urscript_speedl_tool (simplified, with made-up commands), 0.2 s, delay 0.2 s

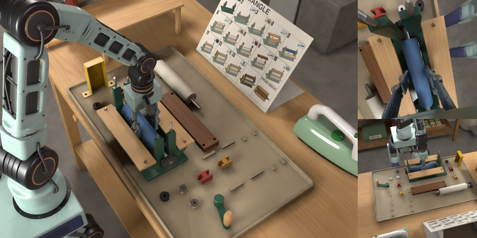R -99 1013 860, 0 100 1, -83 1 -56, 49. Base. Camera 1112, 0 75 66, 100 0 0

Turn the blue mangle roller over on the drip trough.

speedl(in_tool([0.000, 0.000, 0.004, 0.00, 0.00, 0.00]), a=5)
rq_move(165)
set_base([0.000, 0.000, 0.00])
